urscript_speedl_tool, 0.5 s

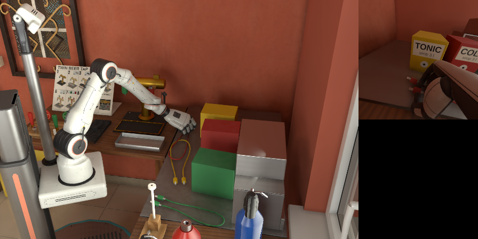R 22 1070 1853, 21 89 40, 93 -5 -37, 8, tips 25 45 153, 25 87 155, 9 62 104, -14 57 93, -30 56 84. Base. Camera 1072, -1 48 88, 100 2 0

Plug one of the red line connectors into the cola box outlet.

speedl(in_tool([-0.001, 0.000, 0.004, 0.00, -0.01, 0.00]), a=5)
rq_move(255)
set_thumb([0.001, 0.015, -0.003])
set_index([0.001, -0.015, -0.003])
set_middle([0.000, 0.000, -0.014])
set_ring([0.000, 0.001, -0.012])
set_little([0.000, 0.003, -0.010])
set_base([0.000, 0.000, 0.000])
